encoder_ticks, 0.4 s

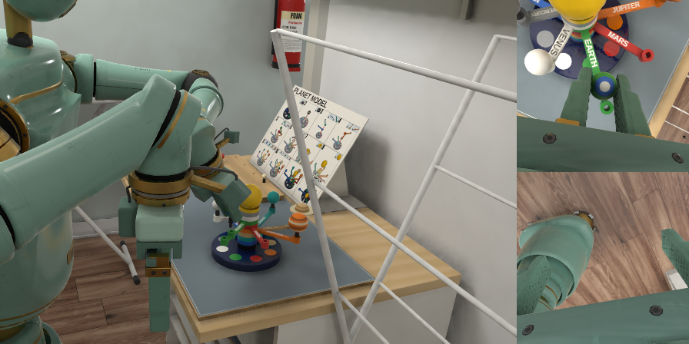R joints 139 88 -109 134 150 -128 93, 338 -367 245, 0 0 -100, 0 -100 0, 110. L joints 97 11 -93 111 113 -137 0, 465 35 149, 42 25 -87, 51 -86 0, 23. Torso joints 251. Base. Camera 353 -890 601, 16 92 -36, 99 -15 7
3630,3054,810,3575,3753,587,3108,110,3152,2169,989,3314,3339,490,2051,23,251,0,0,2048

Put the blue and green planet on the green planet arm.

3630,3054,810,3575,3753,587,3108,110,3134,2173,988,3308,3315,493,2038,13,251,0,0,2048
